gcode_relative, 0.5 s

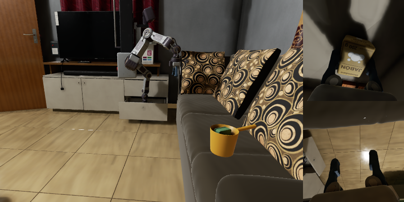R 360 -368 656, 0 0 -100, 0 -100 0, 72. L 185 393 119, 0 0 -100, -19 -98 0, 64. Base. Camera 45 -1717 826, 10 96 -27, 99 -10 1

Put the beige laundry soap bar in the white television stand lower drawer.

T2 G91 G1 X0.2 Y-1.1 Z-0.6 A0.0 B0.0 C0.0 S72.0
